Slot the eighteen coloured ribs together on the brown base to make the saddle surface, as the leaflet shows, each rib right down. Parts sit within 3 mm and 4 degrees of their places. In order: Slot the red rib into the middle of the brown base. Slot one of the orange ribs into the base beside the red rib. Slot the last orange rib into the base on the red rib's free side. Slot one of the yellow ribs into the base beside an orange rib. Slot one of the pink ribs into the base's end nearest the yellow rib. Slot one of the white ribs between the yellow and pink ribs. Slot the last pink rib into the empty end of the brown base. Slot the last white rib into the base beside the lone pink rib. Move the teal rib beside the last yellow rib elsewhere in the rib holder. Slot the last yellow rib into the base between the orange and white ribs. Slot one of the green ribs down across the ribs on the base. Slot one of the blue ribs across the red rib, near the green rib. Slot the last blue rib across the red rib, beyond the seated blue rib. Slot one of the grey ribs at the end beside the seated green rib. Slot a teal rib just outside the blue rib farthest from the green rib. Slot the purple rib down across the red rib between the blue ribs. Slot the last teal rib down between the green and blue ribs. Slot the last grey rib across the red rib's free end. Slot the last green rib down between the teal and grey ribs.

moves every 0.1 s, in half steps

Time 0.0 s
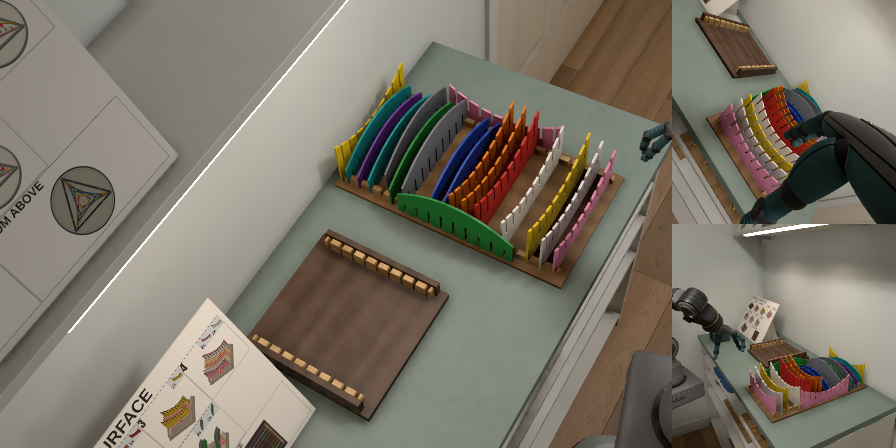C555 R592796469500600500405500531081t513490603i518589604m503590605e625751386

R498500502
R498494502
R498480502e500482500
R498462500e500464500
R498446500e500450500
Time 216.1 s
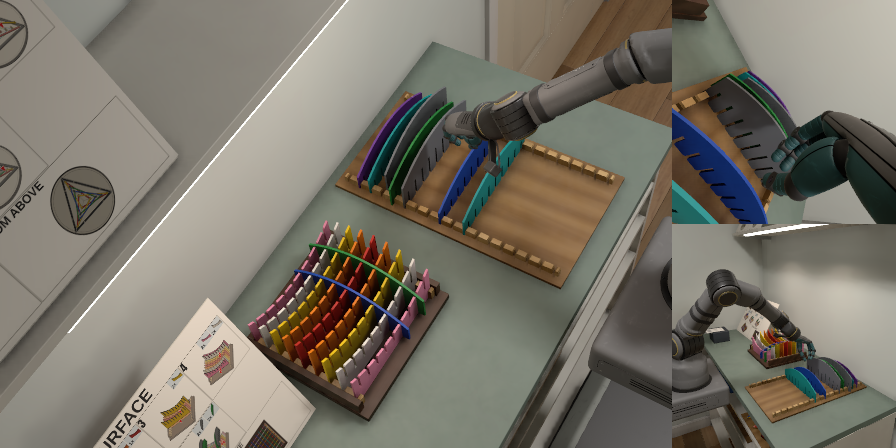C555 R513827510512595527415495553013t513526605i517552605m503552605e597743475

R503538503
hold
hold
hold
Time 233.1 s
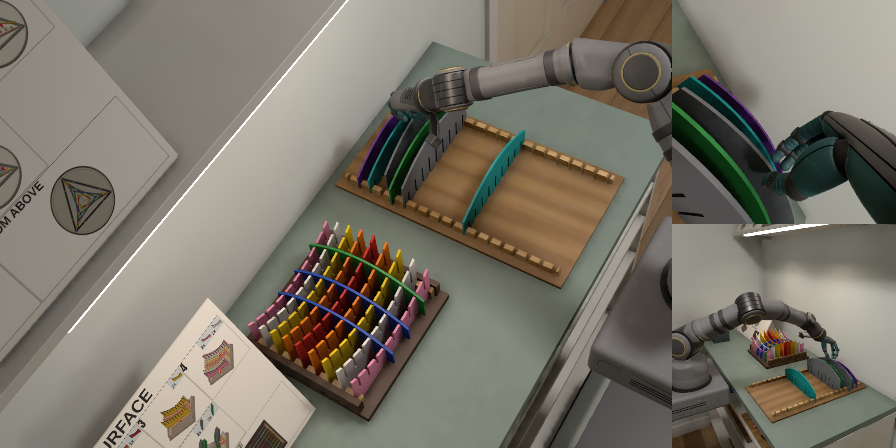C555 R489831530511596528414495551013t513527605i518552606m503552606e578760483

R500524500500502500500
hold
R500504500
hold
Rt500504500i500495500m500496500
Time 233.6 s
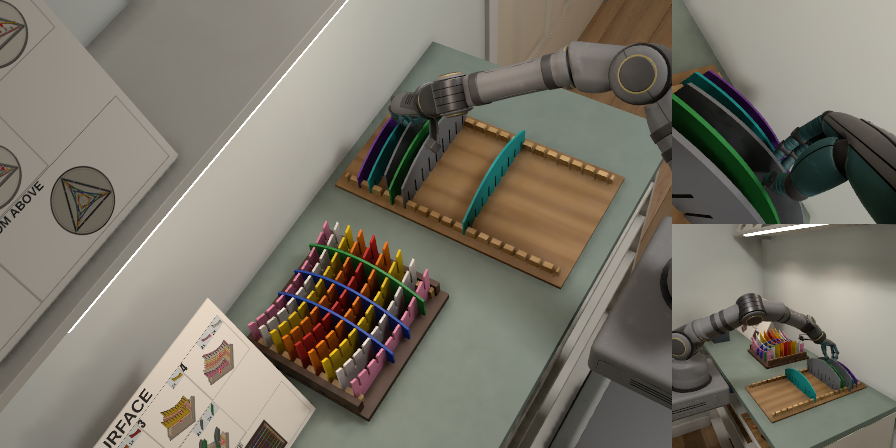C555 R489833530511595528414495552013t513527605i518552606m503552606e577761483

Rt500506500i500493500m500494500
Rt500506500i500493500m500494500
Rt500505500i500493499m500494500
Rt500504500i500496499m500494500
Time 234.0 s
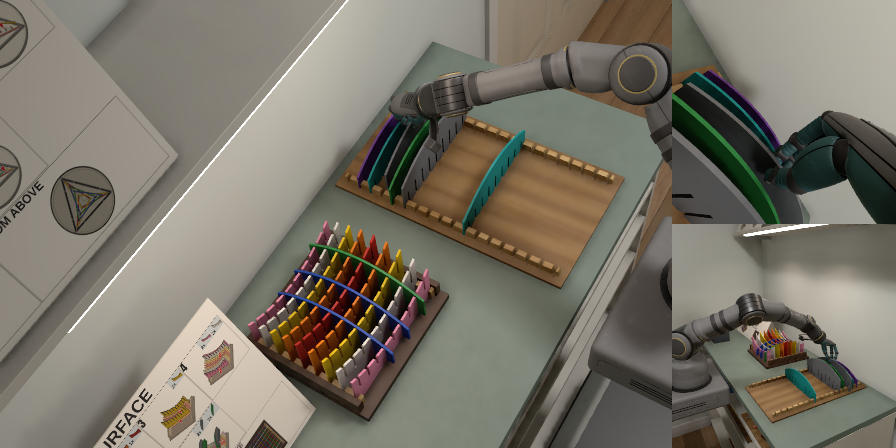C555 R489833530511595528414495552002t513531605i518545606m503546606e577761483

Rt500505498i500495498m500499499
Rt501510496i499494497m501499498
Rt501513495i499492497m501498498
Rt501512496m500497498
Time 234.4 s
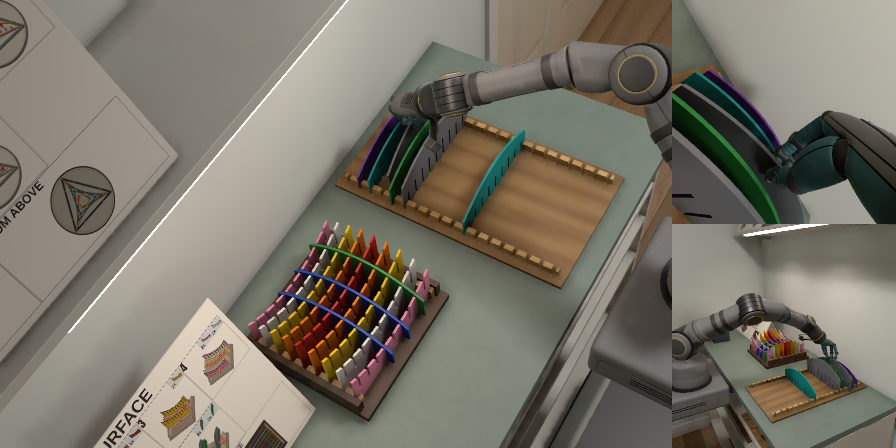C555 R489833530511595528414495552000t513533604i518544606m504546606e577761483

Rt501511496
R500496500
R500484500502500498500
R500466500505500497500
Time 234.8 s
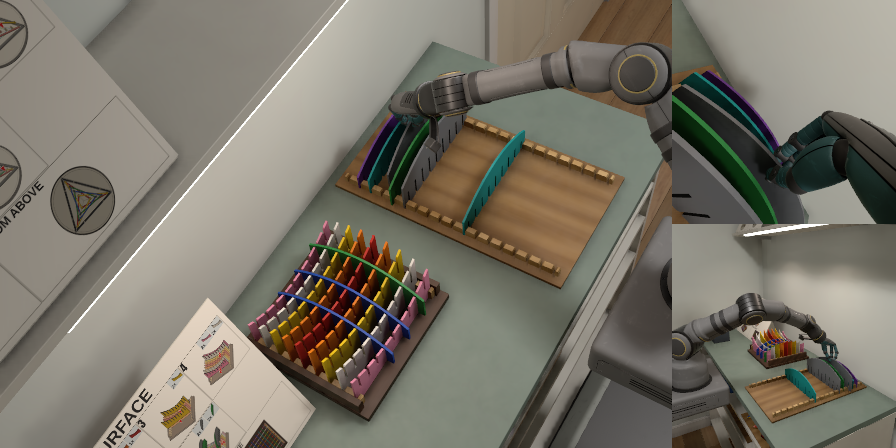C555 R489832530511595528414495552000t513533604i518544606m503546605e577761483

R500442498
R500420498e512474490
R500396500e517470489
R500378500500500498500e515470487
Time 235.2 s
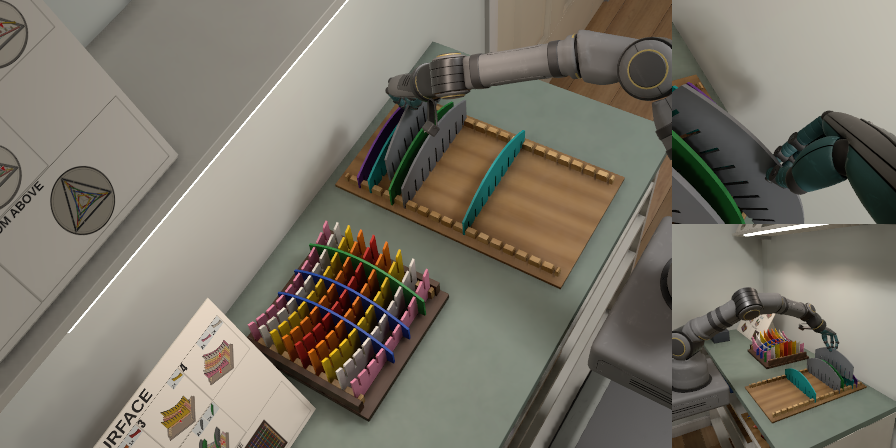C555 R489817530512595530414495551000t513533604i518544606m503546605e579756481

R500370498500498498500e512468482
R498374489500494498500e510470482
R495400474502484500500e514474485
R490430455502472500500e519478490
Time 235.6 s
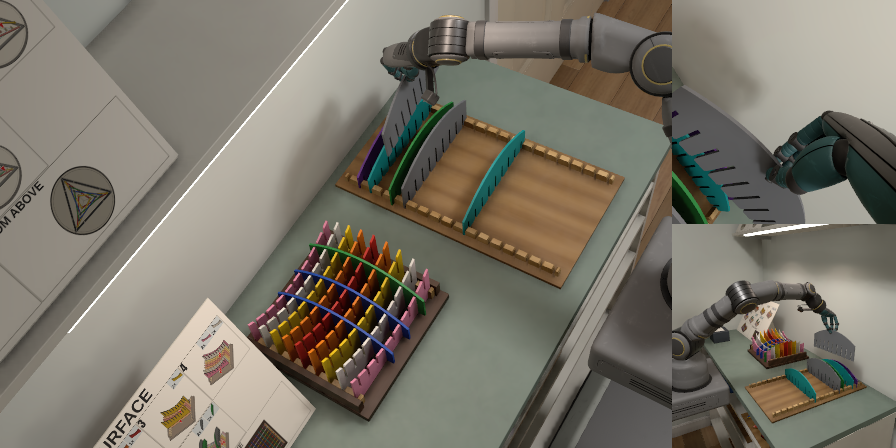C555 R488797527511594531412495546000t513533604i518544606m503546605e581751478

R486462442500464500500
R484484435500460500500
R484498433500458500500
R484502433500458500500
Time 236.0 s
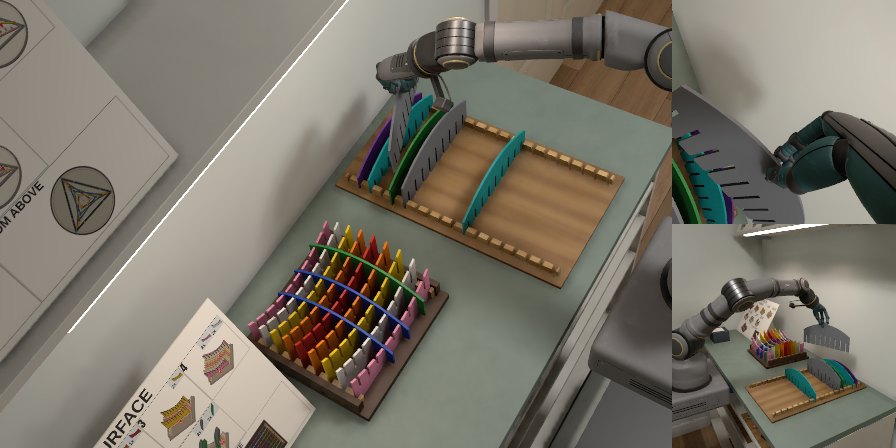C555 R485794516503594533403495524000t513533604i518544606m503546605e585748478

R484502433500456500500
R482502433498456500500
R482502433498456500500e510518519
R485502431498458500500e506522520
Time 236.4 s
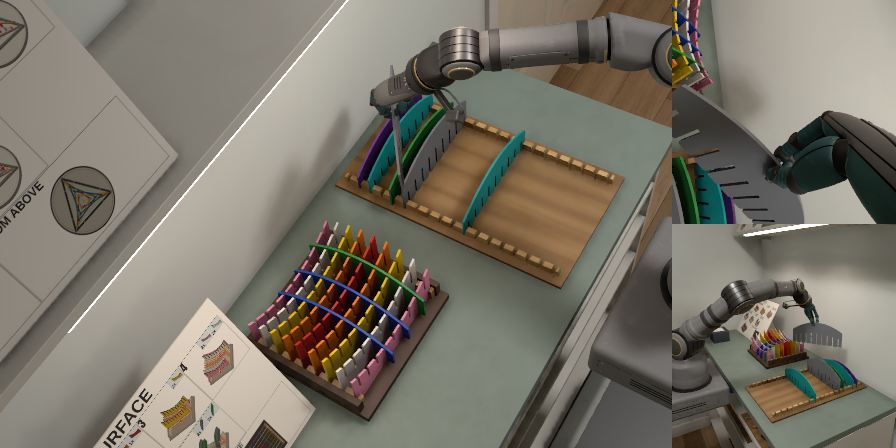C555 R482795504495594533400495497000t513533604i518544606m503546605e588750480

R484502433500458500500e504524519
R484502433500458500500
R482502433500458500500
R482502433500456500500
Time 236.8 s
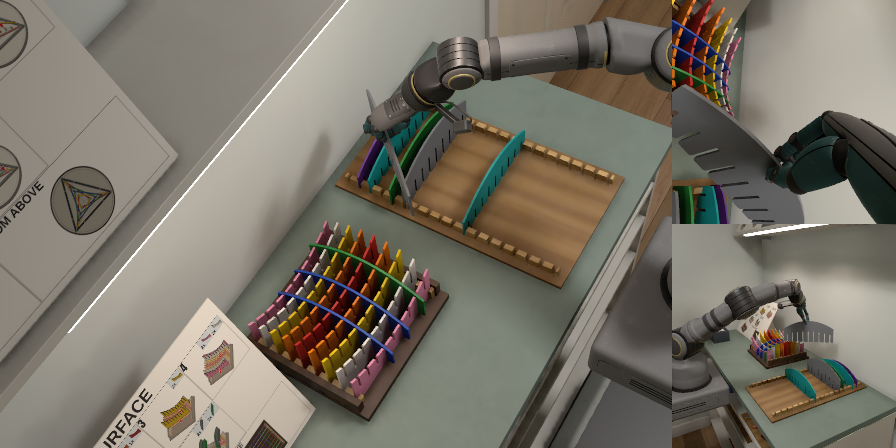C555 R479795492487594531404495472000t513533604i518544606m503546605e588754483

R484502433498456500500
R484502433498456500500
R484502433498458500500
R482502433500458502500
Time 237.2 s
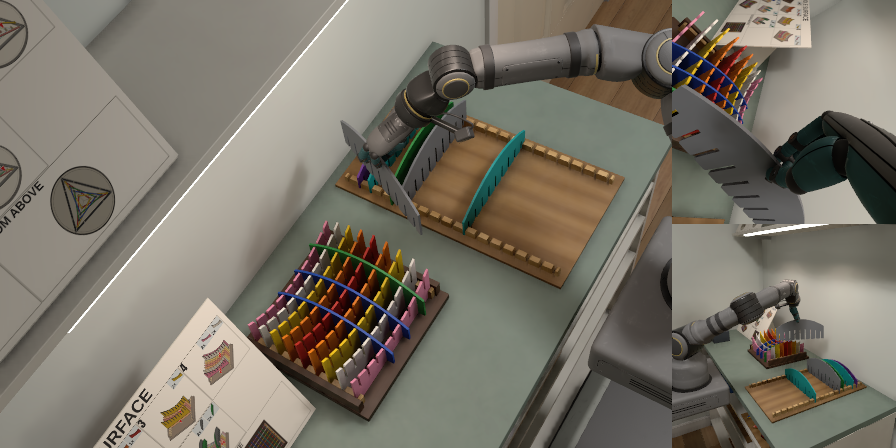C555 R476796479479594526415495448000t513533604i518544606m503546605e585758485

R482502434500458502500
R484502435500458500500e466536505
R485502437498460500500
R486502442498462500500
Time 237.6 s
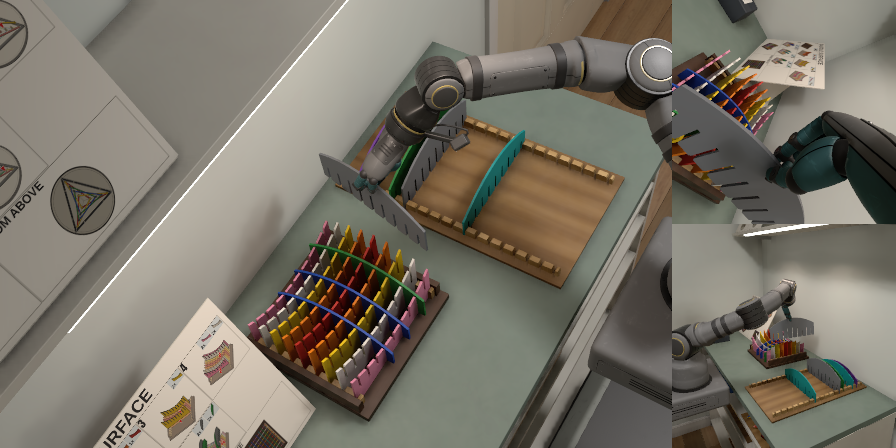C555 R473796468473594519430495428000t513533604i518544606m503546605e579764486

R486504452500468500500
R488508461500474500500
R492516470500480500500
R497522479500486500500
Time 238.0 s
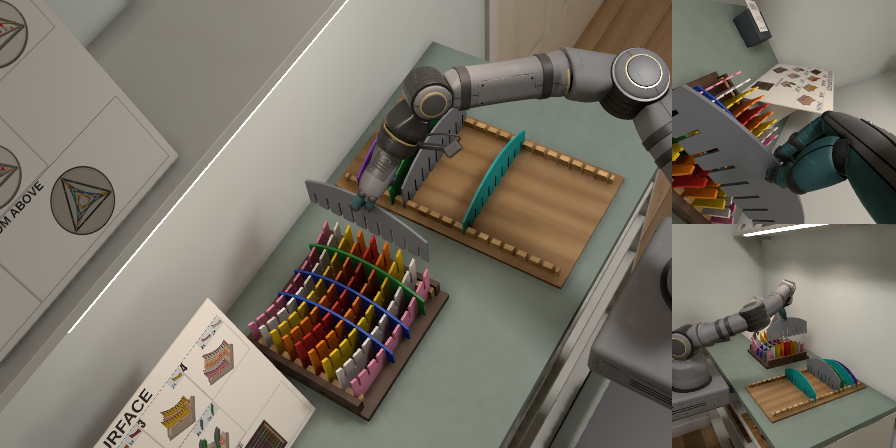C555 R471798461470594515443495418000t513533604i518544606m503546605e574768485

R498520489500492500500
hold
hold
hold
hold
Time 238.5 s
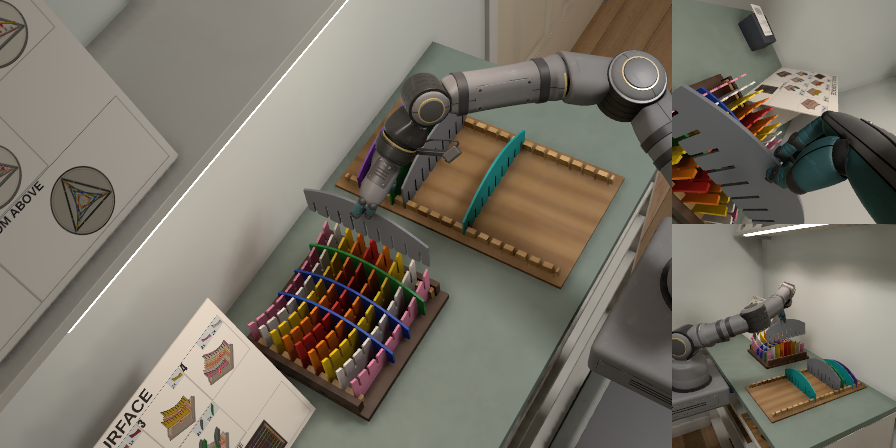C555 R470800460470594514445495417000t513533604i518544606m503546605e573769485

R500502500496500501500
R500508502492502500500
R500518502490502500500
R501528504492504500500
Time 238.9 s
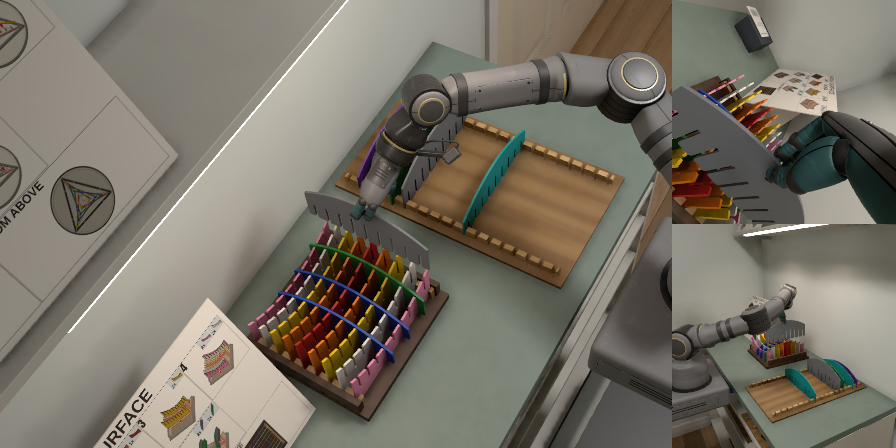C555 R470803460470595510444491418000t513533604i518544606m503546605e573771485

R502534502494502501500
R502534502
R500532500
R500532500t502511496i499491496
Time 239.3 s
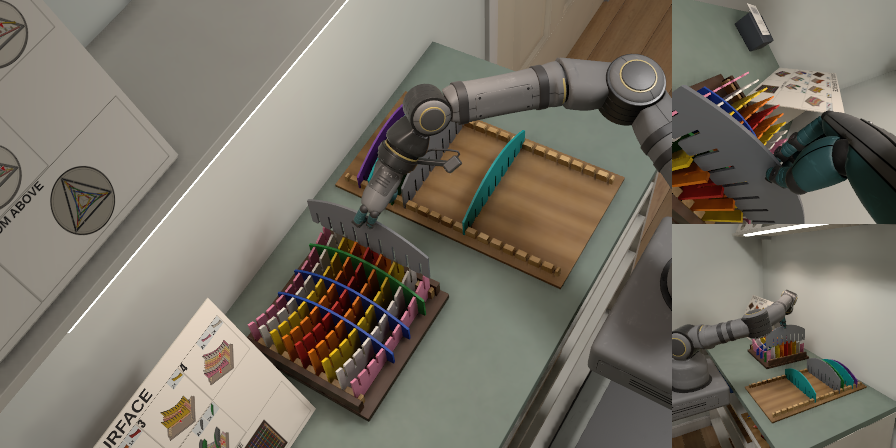C555 R470809460470595509443490418000t513533604i518544606m503546605e574773487

R500532500
R500532500
R502530500e499520506
R502528500
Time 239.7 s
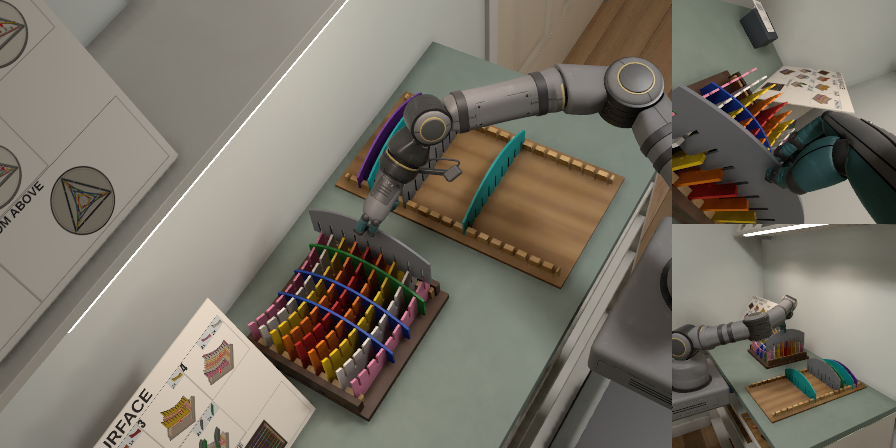C555 R470814460470595509443490418000t513533604i518544606m503546605e574776488

hold
R500508500
hold
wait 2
R502500500
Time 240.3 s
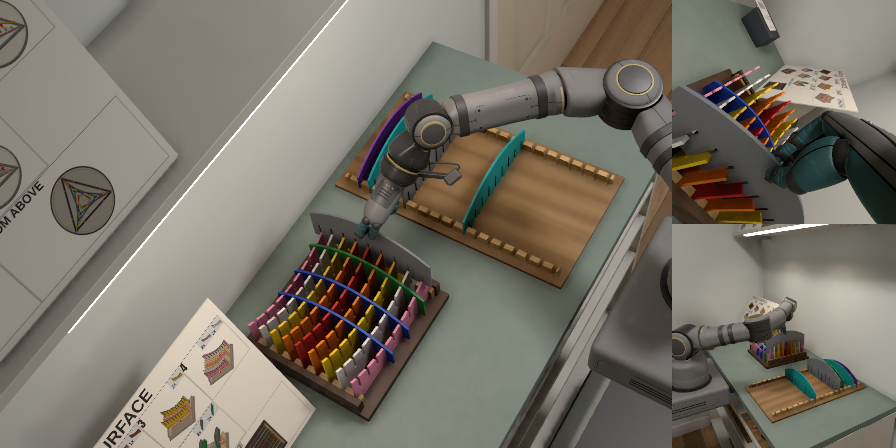C555 R470816460470595509443490418000t513533604i518544606m503546605e574778488

R502502502500504500500
R500504502
R500508502
R500510500
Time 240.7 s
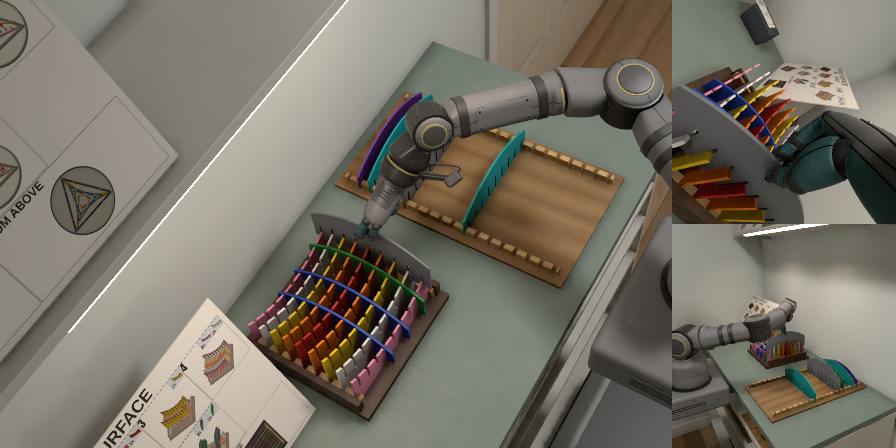C555 R470817460470595509442490419000t513533604i518544606m503546605e574777488

R500512500
R502512500
R502514500
R502514502
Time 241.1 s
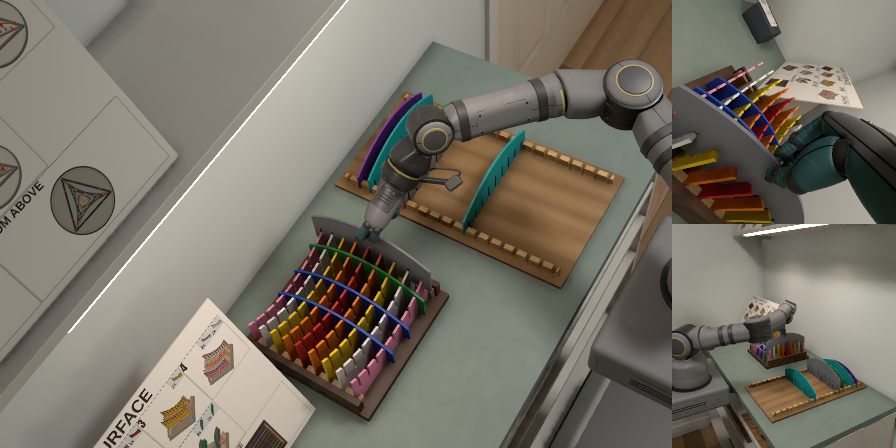C555 R470820460470595509442490419000t513533604i518544606m503546605e575778488

R500514502
R500512500
R500512500
R500512500
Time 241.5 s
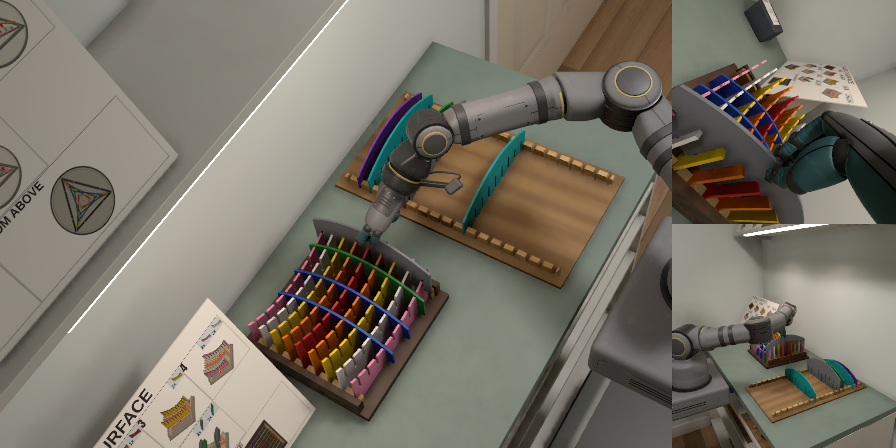C555 R470822460470595509442490419000t513533604i518544606m503546605e575779488

R502512500
R502512500
R502512500
R500512500
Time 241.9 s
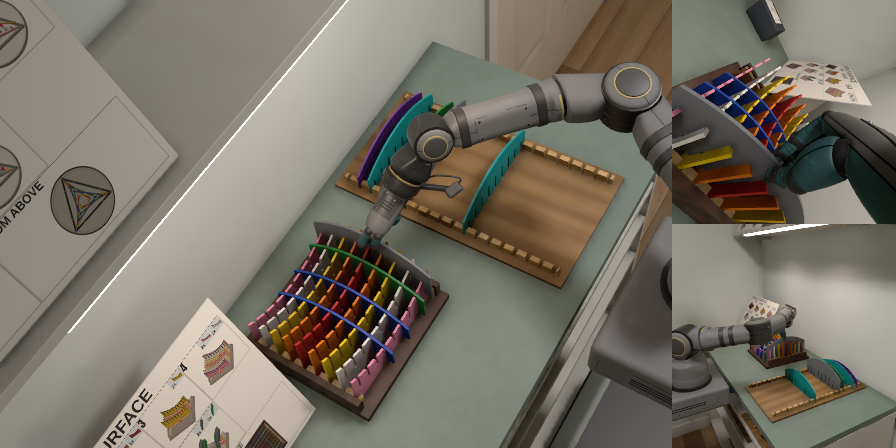C555 R470825460470595509442490419000t513533604i518544606m503546605e575780489

R500512500
R500512500
R500512500
R500514500
